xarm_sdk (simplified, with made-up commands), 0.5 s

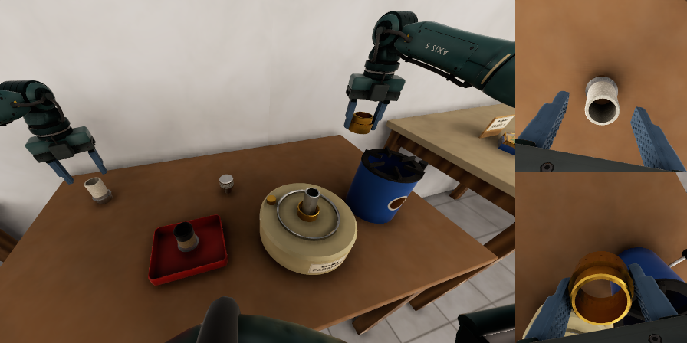R 562 -366 205, 0 0 -100, -30 -95 0, 57. L 591 393 97, 0 -1 -100, 40 -92 1, 66. Base. Head -9 39. Camera 114 -13 439, 77 -12 -63, -15 -99 0
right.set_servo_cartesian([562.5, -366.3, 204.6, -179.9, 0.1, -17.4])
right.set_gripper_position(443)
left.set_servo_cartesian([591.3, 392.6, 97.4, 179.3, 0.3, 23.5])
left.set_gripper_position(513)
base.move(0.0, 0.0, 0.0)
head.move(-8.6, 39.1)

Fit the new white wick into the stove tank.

right.set_servo_cartesian([562.5, -366.3, 205.0, -179.9, 0.1, -17.4])
right.set_gripper_position(367)
left.set_servo_cartesian([584.0, 384.4, 60.3, 179.8, 0.1, 24.0])
left.set_gripper_position(413)
base.move(-0.1, 0.1, 0.0)
